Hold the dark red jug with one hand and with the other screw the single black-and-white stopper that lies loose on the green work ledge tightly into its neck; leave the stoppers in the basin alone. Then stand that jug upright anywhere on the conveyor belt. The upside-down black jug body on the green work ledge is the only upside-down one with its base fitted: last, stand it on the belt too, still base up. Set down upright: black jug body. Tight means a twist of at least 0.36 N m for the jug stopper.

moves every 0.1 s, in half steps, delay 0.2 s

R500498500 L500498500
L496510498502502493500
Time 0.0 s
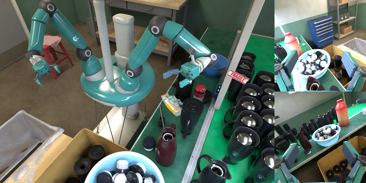C544 R389650433562507422425533443096e372598528 L537631402417507445448524582096e527598464

L489530496505506485500
L482548495507510475500
L478560493509512471500
L476564494509514468500
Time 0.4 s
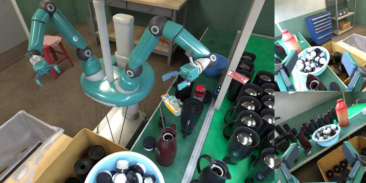C544 R389650433562507422425533443096e372598528 L536636402416514447452526584096e527598464

L478566496509514465500
L479564494509514465500
L479564494508514466500
L480566496508514466500
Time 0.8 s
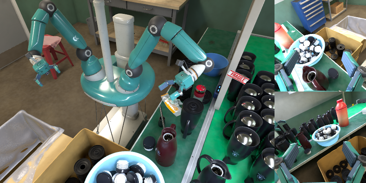C544 R389650433562507422425533443096e372598528 L530652400418540459470530590096e526597463

L480566496508514466500
L482564497509514465500
L482564497509516465500
L482564497508516466500
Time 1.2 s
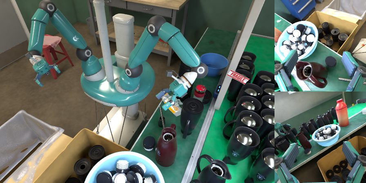C544 R389650433562507422425533443096e372598528 L526667399427561470487530594096e524597462

L483566496508514466500
L485566498508514466500
L485566498506516468500
L485566498506516468500
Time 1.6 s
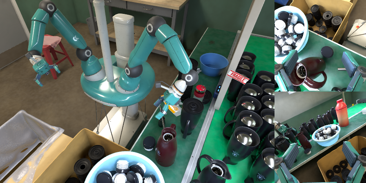C544 R389650433562507422425533443096e372598528 L522679398439577481503526596096e524597461

L483566499505514466500
L483568499505516466500
L486570499505516466500
L489570497505516466500
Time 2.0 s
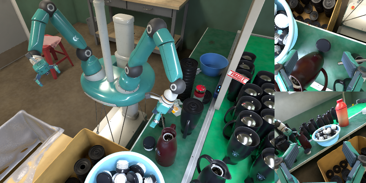C544 R389650433562507422425533443096e372598528 L519694398458590491520519596096e524598458

L489572496503518468500
L489576494502520469500
L494580490502520469500
L495578486500520473500
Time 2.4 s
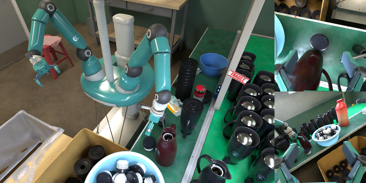C544 R389650433562507422425533443096e372598528 L516710397480598498536509593096e524601450

L497570484499520477500
L498548489500514484500
L500520494
hold
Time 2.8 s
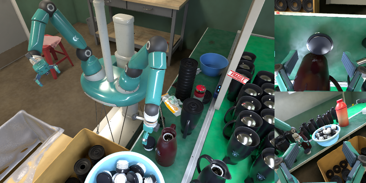C544 R389650433562507422425533443096e372598528 L515727394498600500550501586096e523608436

hold
hold
hold
hold
L503496503
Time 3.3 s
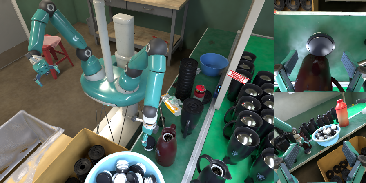C544 R389650433562507422425533443096e372598528 L515728393500600500551500586096e523610433

hold
L501496501
hold
hold
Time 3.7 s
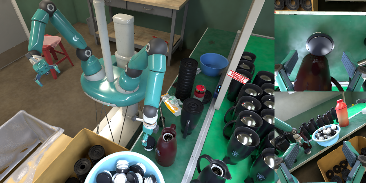C544 R389650433562507422425533443096e372598528 L515728394500600500551500586096e523610434

L503526500
L503552500500498500500
L501556501
L500542500
L499522501
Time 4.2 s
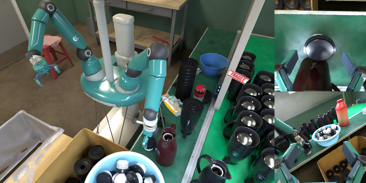C544 R389650433562507422425533443096e372598528 L516735394500600500550500586096e524613430

hold
hold
L501496501500500500460
L501496501500500500460
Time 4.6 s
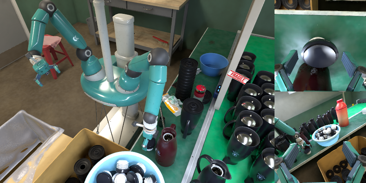C544 R389650433562507422425533443096e372598528 L515740394500600500550500587096e524617426

L500498500500500500460
L500498500500500500460
L500498500500500500460
L500498500500500500490
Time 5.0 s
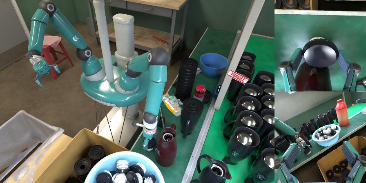C544 R389650433562507422425533443096e372598528 L516739394500600500550500587080e525617426

L500494500500500500490
L500470500500500500490
L500448500
L501456501
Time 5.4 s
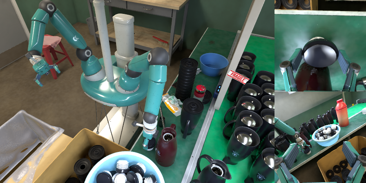C544 R389650433562507422425533443096e372598528 L516739394500600501550500587080e524617426

L501482501
L501498499500500500500
hold
hold
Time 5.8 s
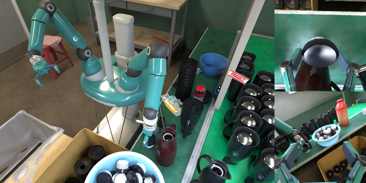C544 R389650433562507422425533443096e372598528 L516732394500600500550500587079e524612431

hold
hold
L499468501500510500500
L497436503501520499500
L499410501501528499500
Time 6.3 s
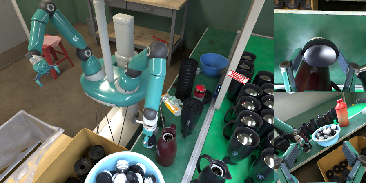C544 R389650433562507422425533443096e372598528 L516732394500600500550500587079e524612431

L501402499500532500500
L506398495501534501500
L509396492501534501500
L510396491501534501500
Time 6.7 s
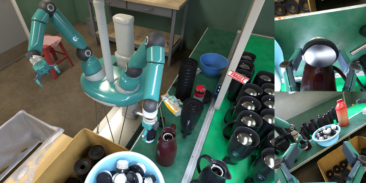C544 R389650433562507422425533443096e372598528 L515715394501600500565499576079e522604442

L512398489501534501500
L516400485501534501500
L522406483500534503500
L531418478500534503500
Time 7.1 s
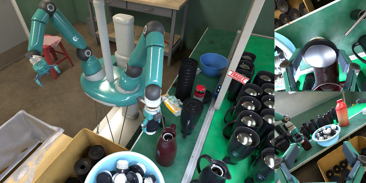C544 R389650433562507422425533443096e372598528 L517694392500600500582500557079e520598453

L543432470501534501500
L555456459500534500500
L565478450499534499500
L565498450499532496500
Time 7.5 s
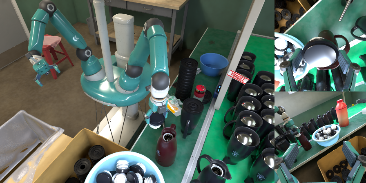C544 R389650433562507422425533443096e372598528 L525675386498600501595502531079e521598454

L558508457499526496500
L535508477
L513502494499504499500
hold
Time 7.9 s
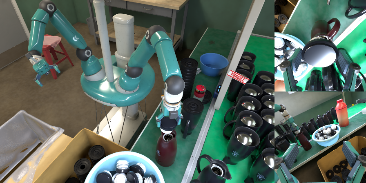C544 R389650433562507422425533443096e372598528 L537674377499600501599501512079e523602446

L500496500
hold
hold
L500518500500502500500
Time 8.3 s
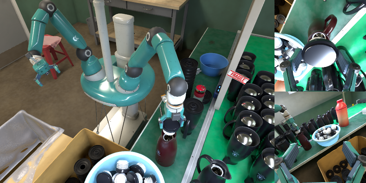C544 R389650433562507422425533443096e372598528 L538675376500600500599500510079e523603445

L501538499
L503546500
L503540500
L500532503
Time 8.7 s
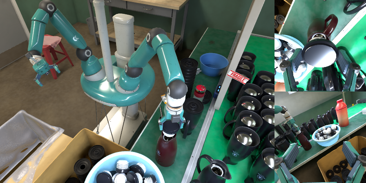C544 R389650433562507422425533443096e372598528 L538679376500600500600500509079e524604444

L499524501
L500512500
hold
hold
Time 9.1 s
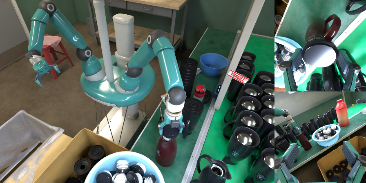C544 R389650433562507422425533443096e372598528 L538687376501600500600499509080e524605443

hold
L500504500500500503516
hold
hold
hold
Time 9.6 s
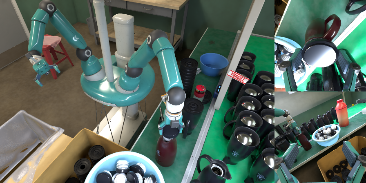C544 R388650433562507422425533443096e372598528 L538687376501600500600499509080e524605443

hold
L501496501500500500500
R503502497503498503500 L501482501497500500500
R506510486508492512500 L501456501493498501500
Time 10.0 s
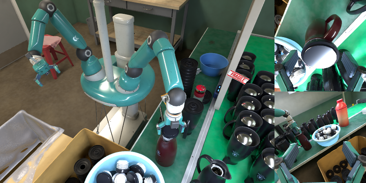C544 R389650433562507422425533443096e372598528 L538687376500600500600500509096e525605442

R510518478512486519500 L502446506484494503500
R513524472516484524500 L504464510474492504500
R516528470515484526500 L505484512467488505500
R515526468517484528500 L505492514466488506500
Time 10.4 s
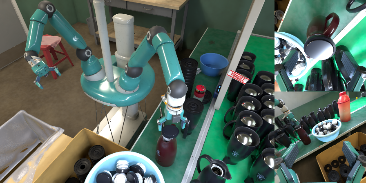C544 R390653429567518428426530439096e371598525 L539680377499600492599502512096e524602447

R513528467517484528500 L503496516467488505500
R513528467517484528500 L502498514467486505500
R515528465515484529500 L501500513466484504500
R516528467515484529500 L498500513467484502500
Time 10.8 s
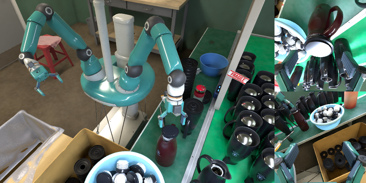C544 R394661421569542442429522433096e371599515 L540679380497593464597511520096e521596463

R516530467515486529500 L495498512469484501500
R516530467514486528500 L491498508467484499500
R513526470513486526500 L491498505470482497500
R511522477511490522500 L491498505478484496500
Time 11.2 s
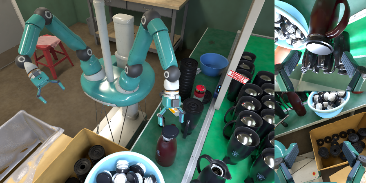C544 R397667415565560454433516427096e371601508 L539679382501584445595517528096e518593471

R511518479509492519500 L489496502482488497500
R511518479509492519500 L491500505485484495500
R513522475510490523500 L494504508485478492500
R516528470514488528500 L490504506484472491500
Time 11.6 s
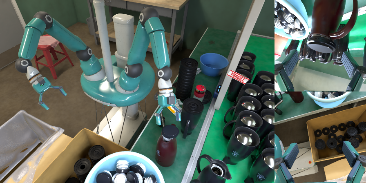C544 R400672409556575465438511423096e375603496 L537680383512573432591520537096e516592477

R517530468514486531500 L487506503487468488500
R517530468514486531500 L486510505494466487500
R517530468514488531500 L486514505498466486500
R517530468514488531500 L484516503498468483500
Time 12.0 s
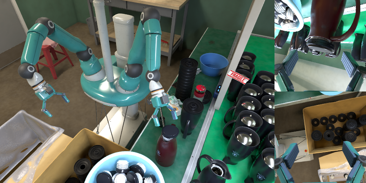C544 R403678403544587477443507418096e379606487 L534681384530565430584517552096e517593477

R519530470514488531500 L483518499497468481500
R519530470512488532500 L483520496498468480500
R519528470512488532500 L488524495497470479500
R519528473512490532500 L491528492494472476500
